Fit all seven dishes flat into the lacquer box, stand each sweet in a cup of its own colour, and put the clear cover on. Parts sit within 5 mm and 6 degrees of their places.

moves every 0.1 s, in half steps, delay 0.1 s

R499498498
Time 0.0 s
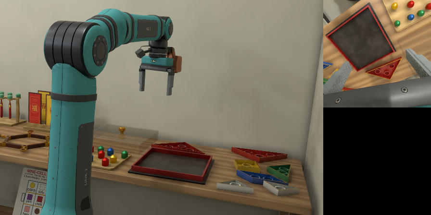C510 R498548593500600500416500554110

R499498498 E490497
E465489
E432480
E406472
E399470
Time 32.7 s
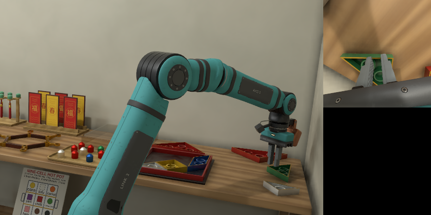C510 R613606582500600500439500579017

R523500503
R507498501
hold
hold
hold
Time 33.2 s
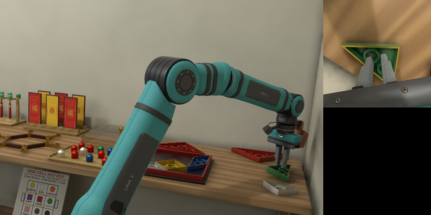C510 R618607583499600500438499579017

hold
hold
R494496501
hold
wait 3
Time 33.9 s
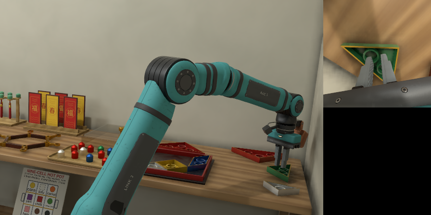C510 R618607583499600500438499579017

R498502499
R498510499
R498524499
R497532500
R497532500
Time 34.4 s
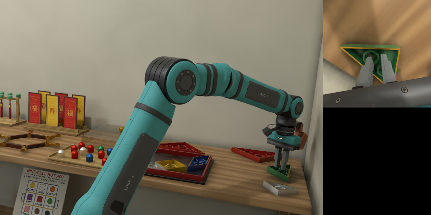C510 R618609583499600500438499579017

R497522500501500498495
R498510499
R498504499501500498497
R498500499
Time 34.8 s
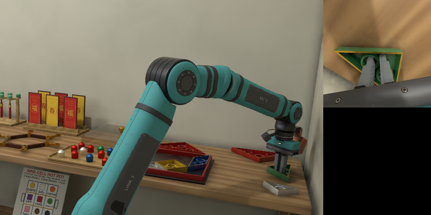C510 R618613583500600501438499579012

R498498499498500499497
hold
R497496500
R497482500
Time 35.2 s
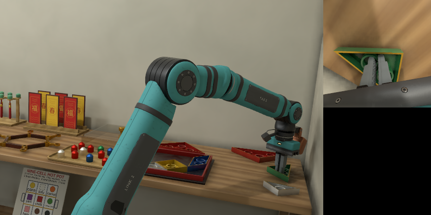C510 R618614583500600500438500579007

R496464499
R488440496500492500500
R475428493500482500500
R453440488500460500500
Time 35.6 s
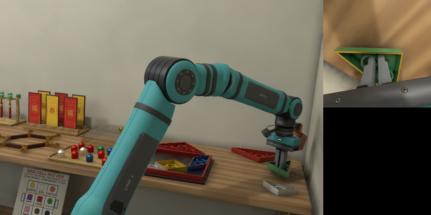C510 R617608583500600500437500577007

R430462483500440500500
R412484477500422500500
R401492476500414500500
R398496473500408500500
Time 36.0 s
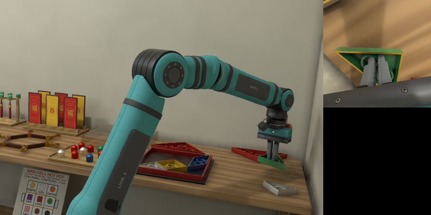C510 R606602580500600500414500552007

R396498473500408500500
R395498474500406500500
R394496474500406500500
R395496472500406500500
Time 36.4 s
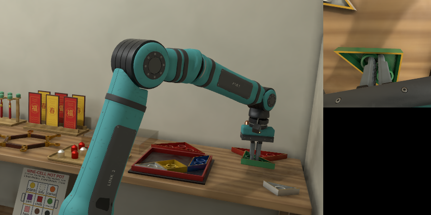C510 R589602576501600500400501501007

R395496472500408502500
R395496473500408502500
R395496473499408502500
R395496473500406500500
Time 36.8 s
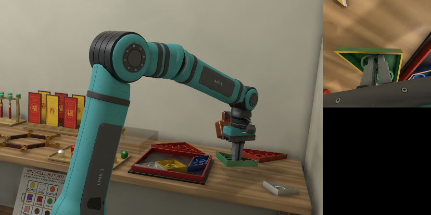C510 R572602571500600500414500450007

R395496473500406500500
R395496473500406500500
R397496475500408500500
R403498474500412500500
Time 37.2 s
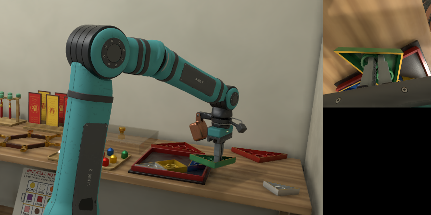C510 R555602567501600500452500412007

R409500476501420502500
R429510481501436502500
R451516487500456502500
R473516492500476500500
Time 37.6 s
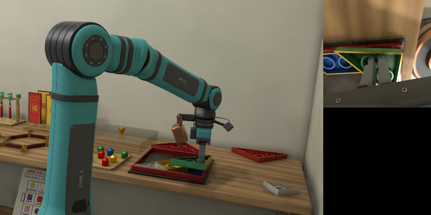C510 R541603563500600501494501400007

hold
hold
hold
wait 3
R500498498
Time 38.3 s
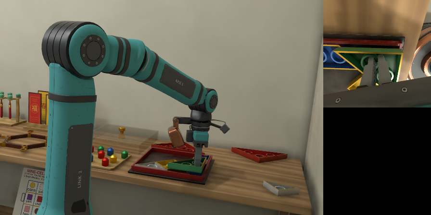C510 R539605563500600501501501400007

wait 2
R500498500
R500500500500500502500
R500504498
R500508498
R500510498
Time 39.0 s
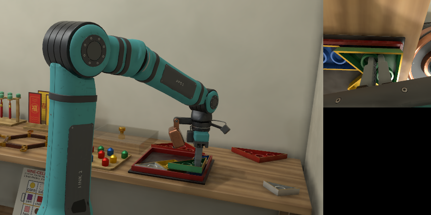C510 R539606563500600501501501400007

R498510498
R498512498
R498512498
R500512500
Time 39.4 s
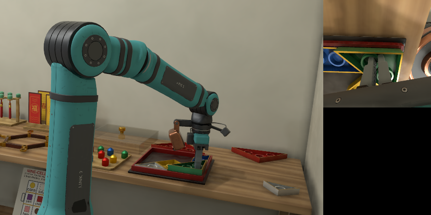C510 R539608563499600501501501400007

R500510500
R500510500
R498510498
R498508498
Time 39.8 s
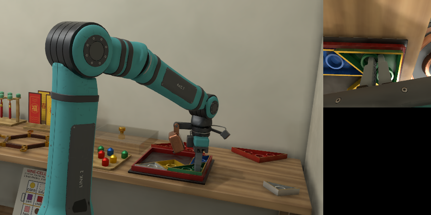C510 R539610563499600501501501400007

R498506498
R498504500
hold
hold
